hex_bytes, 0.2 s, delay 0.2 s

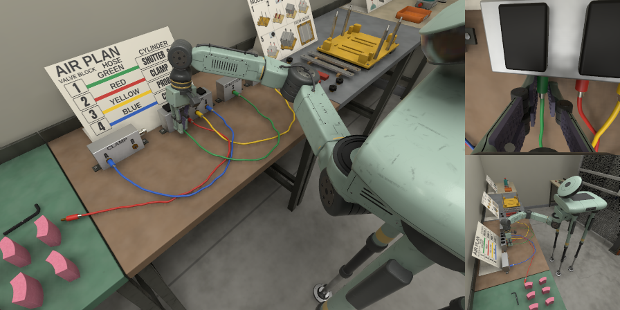R -193 567 658, -15 98 -14, 71 20 67, 13. Base. Camera 608, -2 74 67, 100 2 0

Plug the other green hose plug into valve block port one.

83C8087F081C8147FDFFF800800800
